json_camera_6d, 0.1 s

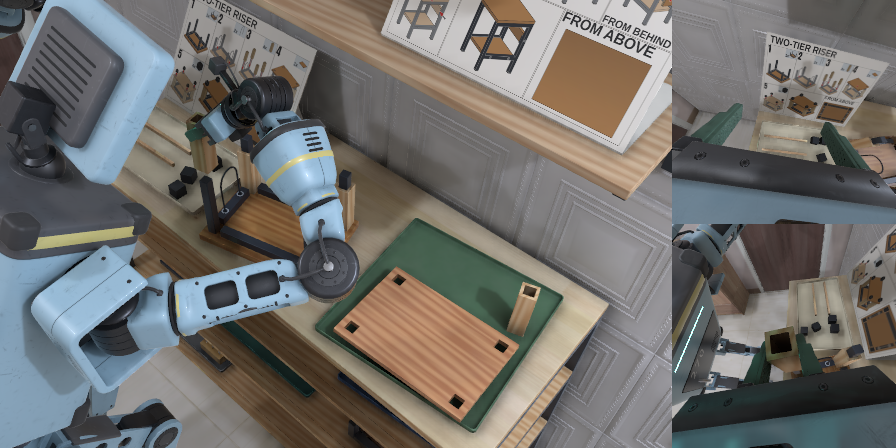R -257 -179 1311, -67 15 73, 50 -63 59, 33. L -500 -445 1485, 50 2 86, 74 51 -44, 110. Base. Camera 1158, 1 -67 -74
{"right": {"position": [-0.257, -0.179, 1.311], "rotation": [-0.548, -0.759, -0.351, 0.499, -0.634, 0.591], "gripper": 0.033}, "left": {"position": [-0.500, -0.445, 1.485], "rotation": [0.452, -0.857, -0.246, 0.736, 0.515, -0.441], "gripper": 0.110}, "base": [0.000, 0.000, 0.000]}

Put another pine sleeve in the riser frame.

{"right": {"position": [-0.264, -0.165, 1.328], "rotation": [-0.562, -0.741, -0.368, 0.461, -0.649, 0.605], "gripper": 0.000}, "left": {"position": [-0.499, -0.444, 1.485], "rotation": [0.452, -0.857, -0.247, 0.735, 0.515, -0.441], "gripper": 0.110}, "base": [0.000, 0.000, 0.000]}
